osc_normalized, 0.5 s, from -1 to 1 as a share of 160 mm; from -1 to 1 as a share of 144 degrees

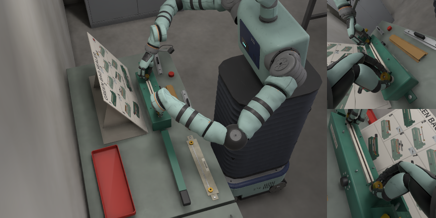R 518 -148 88, -1 -1 -100, 86 50 -1, 13, tips 13 26 104, 18 53 105, 3 51 105. L 520 76 88, 1 2 -100, -1 100 2, 13, tips 11 -26 104, 18 -52 105, 3 -51 104. Base. Camera 743 1011 1245, -16 -62 -76, -96 28 -3

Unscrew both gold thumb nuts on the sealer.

[-0.003, -0.002, 0.002, 0.000, 0.000, 0.430, 1.00, 0.000, 0.000, 0.000, 0.000, 0.000, 0.000, 0.000, 0.000, 0.000, 0.002, -0.001, 0.000, -0.001, -0.002, 0.430, 1.00, 0.000, 0.000, 0.000, -0.001, 0.006, 0.002, 0.000, 0.000, 0.000, 0.000, 0.000, 0.000]
